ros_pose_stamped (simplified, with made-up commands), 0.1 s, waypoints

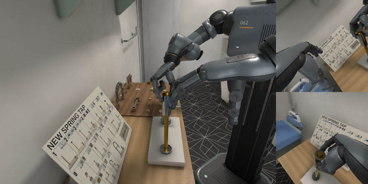R 617 -47 284, 10 45 -88, 94 -33 -6, 14, tips 17 25 123, 25 67 125, 6 45 64, -14 42 57. L 718 189 386, 15 -21 -97, -55 79 -26, 96, tips 17 13 122, 29 -106 123, 6 -107 125, -18 -107 121. Base. Camera 983 374 570, -46 -78 -42, -85 53 -6
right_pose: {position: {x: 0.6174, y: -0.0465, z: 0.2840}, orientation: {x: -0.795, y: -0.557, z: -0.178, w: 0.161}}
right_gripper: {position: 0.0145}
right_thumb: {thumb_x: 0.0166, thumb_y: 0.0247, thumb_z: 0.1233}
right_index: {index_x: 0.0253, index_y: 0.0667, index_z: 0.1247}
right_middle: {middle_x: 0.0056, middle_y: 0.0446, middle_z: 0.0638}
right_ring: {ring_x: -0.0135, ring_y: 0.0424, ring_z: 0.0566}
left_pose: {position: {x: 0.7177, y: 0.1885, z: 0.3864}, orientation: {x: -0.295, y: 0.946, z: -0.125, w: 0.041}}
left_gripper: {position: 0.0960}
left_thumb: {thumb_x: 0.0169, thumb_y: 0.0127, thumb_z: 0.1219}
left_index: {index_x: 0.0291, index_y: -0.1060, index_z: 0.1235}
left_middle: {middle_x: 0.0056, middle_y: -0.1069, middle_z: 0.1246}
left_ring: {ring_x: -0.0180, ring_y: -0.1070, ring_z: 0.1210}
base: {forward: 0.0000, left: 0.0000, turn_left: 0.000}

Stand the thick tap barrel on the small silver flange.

right_pose: {position: {x: 0.6169, y: -0.0477, z: 0.2178}, orientation: {x: -0.795, y: -0.557, z: -0.182, w: 0.157}}
right_gripper: {position: 0.0002}
right_thumb: {thumb_x: 0.0228, thumb_y: 0.0512, thumb_z: 0.1142}
right_index: {index_x: 0.0234, index_y: 0.0429, index_z: 0.1154}
right_middle: {middle_x: 0.0056, middle_y: 0.0447, middle_z: 0.0638}
right_ring: {ring_x: -0.0134, ring_y: 0.0425, ring_z: 0.0565}
left_pose: {position: {x: 0.7175, y: 0.1881, z: 0.3865}, orientation: {x: -0.296, y: 0.946, z: -0.127, w: 0.039}}
base: {forward: 0.0000, left: -0.0002, turn_left: 0.000}
